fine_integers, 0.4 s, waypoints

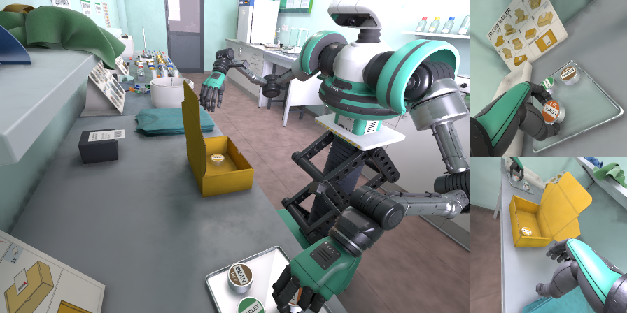R 489 -253 931, 5 7 -100, 61 78 9, 62, tips 15 8 124, 21 85 126, 4 85 125, -13 86 122, -27 88 109. L 519 471 806, 10 3 -99, -97 -21 -11, 44, tips 15 -16 124, 24 -76 125, 6 -73 125, -10 -40 60, -21 -41 54. Base. Camera 733 662 1244, -31 -81 -50, -95 32 7
48880,-25344,93129,10132,29410,1291,6210,1481,820,12450,2126,8512,12595,448,8548,12538,-1271,8590,12156,-2731,8775,10896,51943,47084,80566,-23725,19212,-933,4357,1526,-1574,12410,2404,-7570,12524,553,-7292,12505,-1000,-3989,5998,-2136,-4067,5414,0,0,0

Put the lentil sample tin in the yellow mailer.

48873,-25358,93133,10132,29409,1296,6218,1499,865,12452,2124,8531,12594,451,8566,12541,-1268,8607,12157,-2733,8789,10892,52216,41676,88437,-22377,20772,-1048,2878,1706,-3878,11925,2279,-6428,12335,583,-6184,12154,-998,-4101,5721,-2135,-4114,5195,-2,14,0
